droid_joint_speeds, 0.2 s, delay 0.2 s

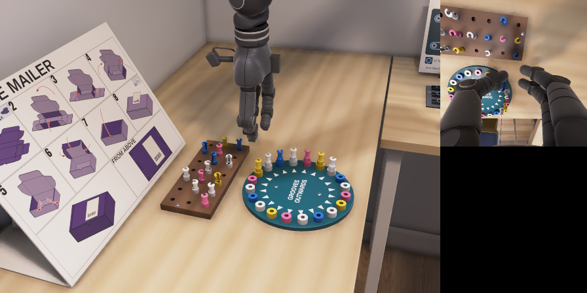R joints 142 30 -134 108 -68 36 -116, 723 -229 79, 0 -6 -100, 5 -100 6, 21, tips 0 -22 176, 15 21 178, -15 21 178. Torso joints 312. Base. Camera 477 541 538, 33 -78 -53, -93 -36 -5

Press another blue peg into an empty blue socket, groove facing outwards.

[-0.09, 0.01, 0.02, -0.02, 0.01, -0.08, -0.04, 0.86, 0.000, 0.000, 0.000, 0.000, 0.000, 0.000, 0.000, 0.000, 0.000, 0.000, 0.000, 0.000, 0.00]
